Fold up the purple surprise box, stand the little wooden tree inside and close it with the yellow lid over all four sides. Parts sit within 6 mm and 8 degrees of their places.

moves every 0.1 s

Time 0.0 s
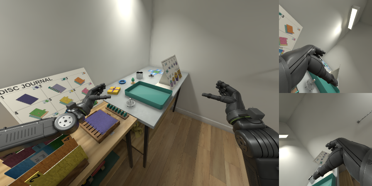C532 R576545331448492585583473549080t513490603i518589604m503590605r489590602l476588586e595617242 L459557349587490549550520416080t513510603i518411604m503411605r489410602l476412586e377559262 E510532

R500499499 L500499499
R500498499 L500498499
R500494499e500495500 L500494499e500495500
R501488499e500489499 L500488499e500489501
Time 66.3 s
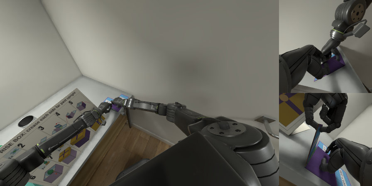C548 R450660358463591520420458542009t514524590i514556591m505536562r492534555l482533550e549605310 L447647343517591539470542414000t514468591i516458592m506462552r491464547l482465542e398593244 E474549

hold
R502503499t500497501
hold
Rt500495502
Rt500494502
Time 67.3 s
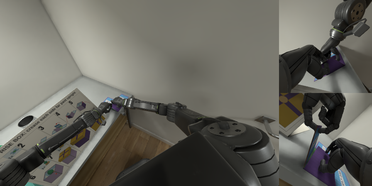C548 R450658358457588523422452540014t515520592i514556591m505536562r492534555l482533550e550604310 L447647343517591539470542414000t514468591i516458592m506462552r491464547l482465542e398593244 E474549

R498468501512500522500
R503467498509500518500t500502499
R509469495t500504499
R515476493499502499500
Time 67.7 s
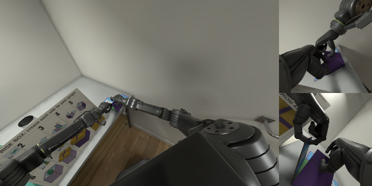C548 R451647358443576530432435535012t515521591i514556591m505536562r492534555l482533550e554610303 L447647343517591539470542414000t514468591i516458592m506462552r491464547l482465542e398593244 E474549

R519484491493504488500
R521491489489505482500
R522496489487505479500
R526500494486505478500
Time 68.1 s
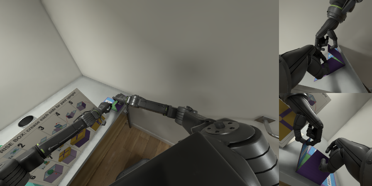C548 R458645355461589522424455547011t515522591i514556591m505536562r492534555l482533550e561607305 L447647343517591539470542414000t514468591i516458592m506462552r491464547l482465542e398593244 E474549

R528503499486505478500
R522502501490504484500
hold
hold
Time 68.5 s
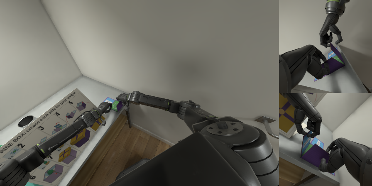C548 R465646355478597514420474554011t515522591i514556591m505536562r492534555l482533550e564601310 L447647343517591539470542414000t514468591i516458592m506462552r491464547l482465542e398593244 E474549

Lt505478482r500499500
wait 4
R500500500
hold
hold
hold
R501500500500500501500t500503500i501495500 L501499501t503488493i503512492
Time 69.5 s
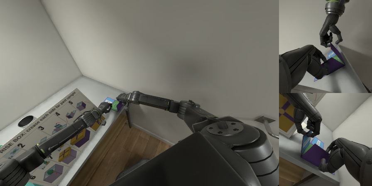C548 R465646355478597513420474554011t515522591i514556591m505536562r492534555l482533550e564601311 L447647343517591539470542414000t514468591i516458592m506462552r491464547l482465542e398593244 E474549

R502500500 L502499503t500500499i500501500
R503500500501500502500t500503500 L503498505t500501500i500499500
R503500499501500502500t500503500i500495500 L503498506t500502500i500498501
R502500499501500502500i500495500 L504497506t500502500i500497500
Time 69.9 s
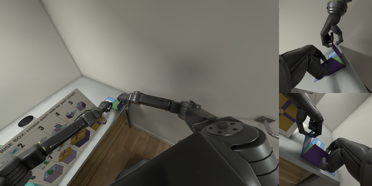C548 R466646355476596514420472554004t515526591i515550592m505536562r492534555l482533550e565601310 L448646345517591539470542414000t514469591i516457593m506462552r491464547l482465542e399592246 E474549

R502499499501500502500t500503500 L505496507t500503500i500497500
R502499499501500502500t500503500i501495500 L506495509t500508500i499490499m500501504r500502502l500500502
R502499499501500502500t500503500i501495500 L507495512t500510501i498488499m500502506r500501503l500501503
R502499499501499502500t500504500 L507495512t500507501m500501507r500502506l501502505
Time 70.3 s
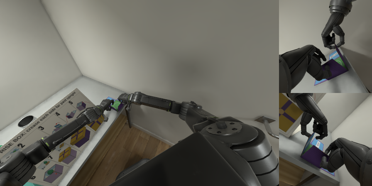C548 R467646355474595515421470553000t515529591i516544592m505536562r492534555l482533550e566602309 L450645348517591539470542414010t514478591i515446591m506464557r492465549l482466545e401592249 E474549

Rt500504500 L507495510t500502500i499495500m500500505r500500504l500501503
Rt500505500 L504496506m500500504r500500502
Rt500503497i500496497 L501495501r500500502l500500501
R500500498500500501500t501512492i502488491m500500498r500500498l500500499 L497490493
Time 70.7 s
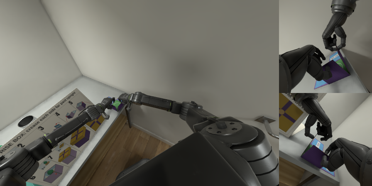C548 R467646355473595515421469552000t515532591i516543591m505536562r492534555l482533550e566601309 L451644350517591539470542414012t514478591i514443592m506464562r492466553l482467547e402591252 E474549

R500500498500501501500t503518486i505481484m500500497l501500498 L494485484l501500501
R499500497500505500500t504521485i505480483r500500497 L491486471500495500500r500500502l500500501
R497500495500510500500t504522484i505480482m500500497l501500498 L489491457501488500500l500500501e487519454
R494500492501517500500r500500498l500500498 L486496441502481501500l500500501
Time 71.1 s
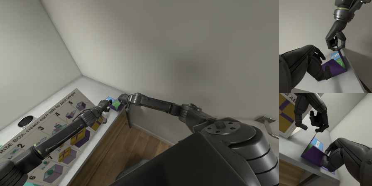C548 R466646354474595517425469558000t515532591i516542592m505536558r492534553l483533547e566604307 L448640340514591540477542412012t514478591i514443592m506464562r492466555l482467549e397592243 E474549

R492500490501524500500t504522483m500500497r500500498l500500498e477529471 L483497430503476501500l500500501
R490500488501531500500r500500498l500500498e466533465 L481496423503473502500r500501500
R488499489501535500500 L480496423503472502500
R487499490501536500500m500500498r500500498l500501498 L483497430503474501500l501500501
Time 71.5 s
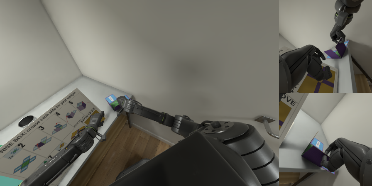C548 R463646352481595525449468580000t515533591i516542591m506536556r492534550l482533545e556614297 L441639315499589545503545411012t514478591i514443592m506464562r492466555l482467550e397602218 E474549

R487499491501533500500 L486497442503478501500
R488499493500527500500 L491498462502486501500
R491499495500520499500m500501498r500501498l500501499
R495499498
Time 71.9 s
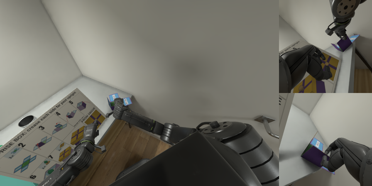C548 R460646350488595529473469591000t515533590i516542591m506537554r492534549l482534544e542619288 L438638304492588546517547413012t514478591i514443592m506464562r492467555l482467550e399604204 E474549

hold
R500499499501502500500
R501499499
hold
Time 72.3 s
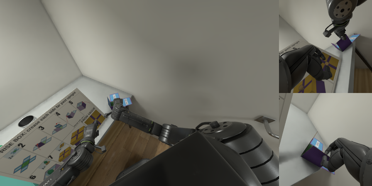C548 R459646350490595530478468592000t515533590i516542592m506537553r492534548l482535543e539620287 L438638303491588546517547413012t514478591i514443592m506464562r492467555l482467550e399604203 E474549

Rr500501499
hold
hold
R502500500 L502500500
hold
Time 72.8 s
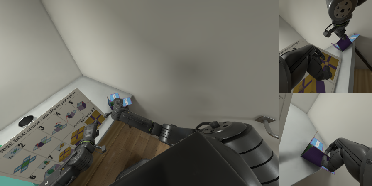C548 R459646350490595530478468592000t514533591i516542592m506537553r492535547l482535543e539620287 L438638303491588546517547413012t514478591i514443592m506464562r492467555l482467550e399604203 E474549

hold
L501500499
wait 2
Rt502512493i502488492
Rt500500499i500499500
Rt500499500i500501500
Rt500498500i500502500
Rt500498500i500503500
Rt500497500i499503500
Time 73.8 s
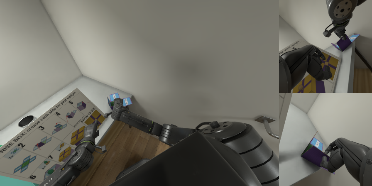C548 R459646350490595530478468592000t514530591i516545592m506537553r492535547l482535543e540620287 L438639303491588546517547413012t514478591i514443592m506464562r492467555l482467550e399604203 E474549

Rt500492500i499510500m500499503r500500502l500500501
Rt500491501i499511500m500500505r500499503l500498504
Rt500495500i499509500m500500506r500499506l500499503
Ri499504500m500500505r500499505
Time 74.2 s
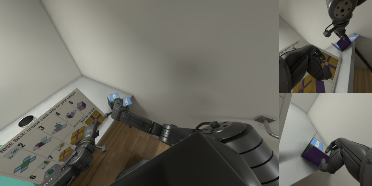C548 R459646350490595530478468592011t514522591i515556592m506537558r492534551l482533546e540620287 L438639303491588546517547413012t514478591i514443592m506464562r492467555l482467550e399604203 E474549

Rm500500504r500500503l500500501
Rm500500503r500500502l500500501
R501497499r500500502
R501494499l500500501
R501487500l500500501
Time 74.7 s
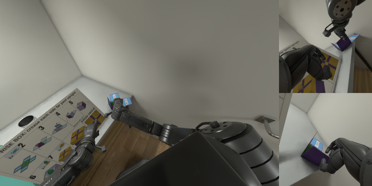C548 R459646350490595530478468592011t514523591i514556592m506537562r492534555l481533547e540620287 L438639303491588546517547413012t514478591i514443592m506464562r492467555l482467550e399604203 E474549

R501478500l501499503e500497508
R505477498501494501500
R513485495503485503500
R524496491506474506500 L505499507499499500500
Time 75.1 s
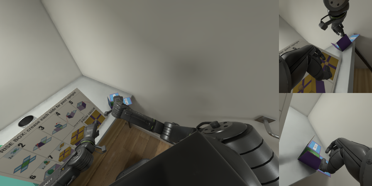C548 R461639349487594531472467590011t514523591i514556592m506537562r492534555l482532550e544619289 L438638303491588546517547413012t514478591i514443592m506464562r492467555l482467550e399604203 E474549

R533504487508464508500 L511499520498496499500e511511526
R538514485509458509500 L519500537496494498500
R540525484509455510500 L524500552494492498500
R540537484509454511500 L528499560493491498500
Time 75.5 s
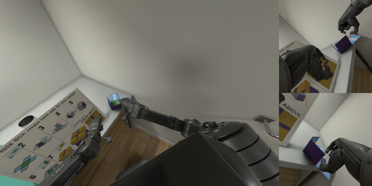C548 R471643345465589530440455566011t514523591i514556592m506537562r492534555l482532550e571613292 L443639314490590542523543413012t514478591i514443592m506464562r492467555l482467550e405610215 E474549

R540545485509453511500 L530498563492490497500
R539547486508456511500 L530498564493490497500e548507572
R536542489507462509500 L530498564493490497500e549498571
R528532491505472507500 L528498560493490497500e548491565
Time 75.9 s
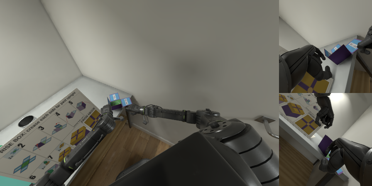C548 R482658340443581515423441524011t514523591i514556592m506537562r492534555l482532550e583601299 L452639335489594532535534413012t514478591i514443592m506464562r492467555l482467550e420613239 E474549

R517518494503483503500 L525498552494491498500e545487556
R507507496501492501500 L518503538496494498500
L510513520
L503519507
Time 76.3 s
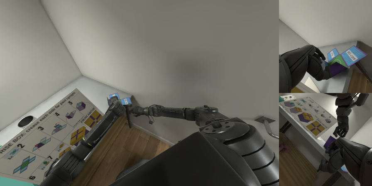C548 R486662338439579509422438511011t514523591i514556592m506537562r492534555l482532550e582600301 L459640349489596525542528414012t514478591i514443592m506464562r492467555l482467550e433610254 E474549

L500519500
L499514498
hold
hold
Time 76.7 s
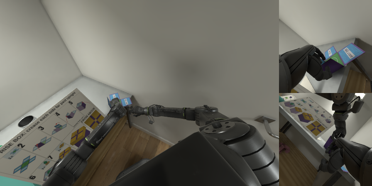C548 R486662338439579508422438511011t514523591i514556592m506537562r492534555l482532550e582600302 L460646350489596525543528414012t514478591i514443592m506464562r492467555l482467550e435611253 E474549

hold
hold
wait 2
R499499498 L498498499
R498499498
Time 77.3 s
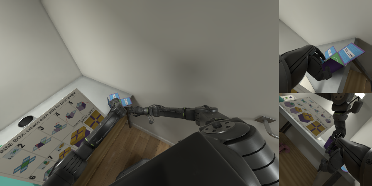C548 R486662338439579508422438511011t514523591i514556592m506537562r492534555l482532550e582600302 L460647350489596525543528414012t514478591i514443592m506464562r492467555l482467550e435611253 E474549

hold
R499499498
hold
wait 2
L500500497502500501500t501495500i501505500
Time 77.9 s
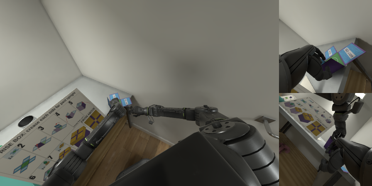C548 R486662338439579508422438511011t514523591i514556592m506537562r492534555l482532550e582600302 L459646350489596525543528414012t514478591i514443592m506464562r492467555l482467550e434611253 E474549

L500500497504500502500
L500500496506500502500i501505500
L499500496506500502500i500505500
L499500496506500501500t500499500i500505500
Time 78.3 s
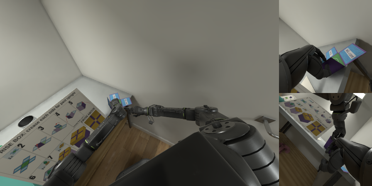C548 R486662338439579508422438511011t514523591i514556592m506537562r492534555l482532550e582600302 L459646350487595530542532415005t515474591i515448592m506464562r492467555l482467550e434612251 E474549

L500500497505500501500t500498500i500505500
L501500497504500501500t500498500i501505500
L500500497503501501500t500496500i501505500
L498500494504504501500t500496500
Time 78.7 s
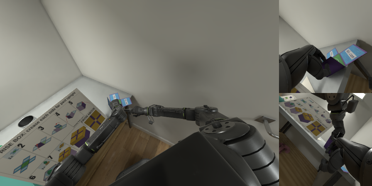C548 R486662338439579508422438511011t514523591i514556592m506537562r492534555l482532550e582600302 L459647349486593535542538417000t515472591i516454592m506464562r492467555l482467550e434613250 E474549

L496501492504508502500t500495499
L491501489504514501500t500495499
R499499499500502500500 L487501489502520501500t500497497i500505497e462494484
R495496500500509501500 L483500488501525500500t502489493i503513491m500500498r500499498l500500498e452487484
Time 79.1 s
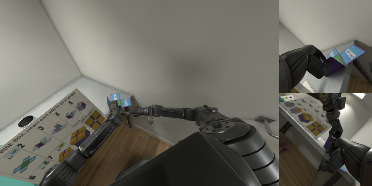C548 R486662338439579508422438511011t514523591i514556592m506537562r492534555l482532550e582600302 L457647347490591541529542414000t514467591i516457592m506464562r492467555l482467550e426613245 E474549

R491493502501517501500 L481500488500529500500t503482486i505519483m500500497r500500497
R489491503501522502500 L480500489500531499500t504479485i505520482
R488491503501525502500 L479500490500531499500t504478484m500500497r500500498l501500498
R488491503501526502500 L480499492500530499500r500500498
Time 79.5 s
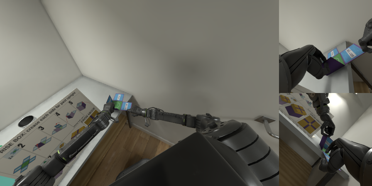C548 R482660339441577522428437527011t514523591i514556592m506537562r492534555l482532550e582607292 L452647344504591542497542409000t515467590i516458591m506464559r492467553l482467548e409606241 E474549

R489491504502526502500 L481499494500527499500m500500497r500500498l501500498
R490491505502527501500 L484499496499521499500i505520481r500500498l500500498
R491492505501526501500 L488499498499515499500
R495494503501519501500 L492499499499509499500m500500498r500500498l500500498
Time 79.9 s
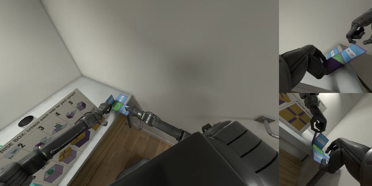C548 R478657342449576540440435547011t514523591i514556592m506537562r492534555l482532550e573620271 L447647342515591539474542413000t514467590i516458591m506464556r492467550l482467546e399594243 E474549

L496499499
hold
Lm500499498r500499499l500499499
hold
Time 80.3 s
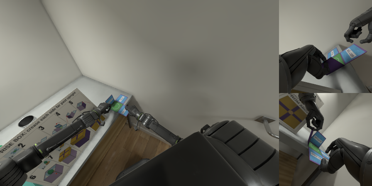C548 R478656343452576544445435551011t514523591i514556592m506537562r492534555l482532550e568623264 L446647342517591538470542414000t514467590i516458591m506464554r492467549l482467544e397591244 E474549

hold
hold
Lr499499499l500499499
L502500499
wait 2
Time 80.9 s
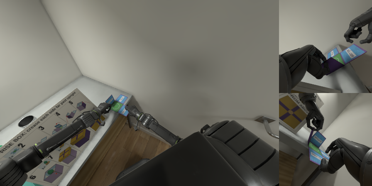C548 R478656343452575545445434551011t514523591i514556592m506537562r492534555l482532550e568623264 L446647342517591538470542414000t514467590i516458592m506463553r491465548l482465543e397592244 E474549

Lr500499499
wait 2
R502507500500501500500
R503514500500503500500
R502521501
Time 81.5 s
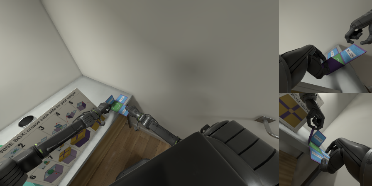C548 R478657343452576545445434552011t514523591i514556592m506537562r492534555l482532550e566623263 L446647342517591538470542414000t514467590i516458592m506463553r491464547l482465543e397592244 E474549

R497521502
R492516504
R489507505
R490497505500499499500
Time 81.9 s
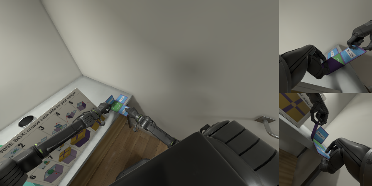C548 R477664344453575546446434553011t514523591i514556592m506537562r492534555l482532550e561624263 L446647342517591538470542414000t514467590i516458592m506463553r491464547l482465543e397592244 E474549

R493489504499498499500
R495482503498496498500
R494476503497495497500
R490471505497493496500
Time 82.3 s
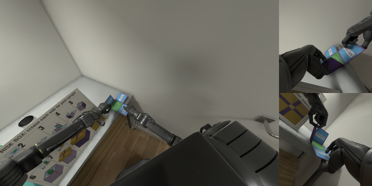C548 R474660345453577543444436552011t514523591i514556592m506537562r492534555l482532550e564623269 L446647342517591538470542414000t514467590i516458592m506463553r491464547l482465543e397592244 E474549

R486468507497491496500e518484548
R482468510497490497500e513480554
R477470512498490498500r500500501e505479555
R472474515500490500500
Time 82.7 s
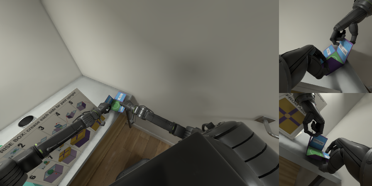C548 R468649348452580535435441547012t514522591i514556592m506537562r492534555l482532550e568617284 L446647342517591538471542414000t514467590i516458592m506463553r491464547l482465543e397592244 E474549

R468480516501490502500t500502499
R467488517502490503500
R466495517502490504500
R468505516502493505500
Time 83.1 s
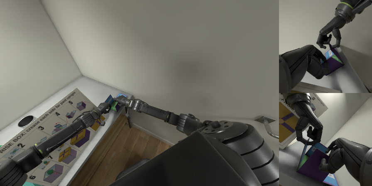C548 R458644353447579531432439540011t514523590i514556592m506537562r492534556l482532550e562611299 L446647342517591538471542414000t514467591i516458592m506463553r491464547l482465543e397592244 E474549

R472512514502496505500
R480521509500498500500
R488527504497499493500
R496529501493500486500
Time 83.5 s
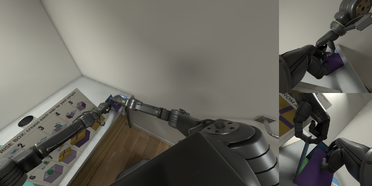C548 R449651358444578529431437536010t514524590i514556592m506537562r492534556l482532550e552610304 L446647342517591538471542414000t514467591i516458592m506463553r491464547l482465543e397592244 E474549

R502528498491500482500
R504525498491500482500
R505521498492500484500t500498501i501496498
R503512499495500489500t500498501 L500500500
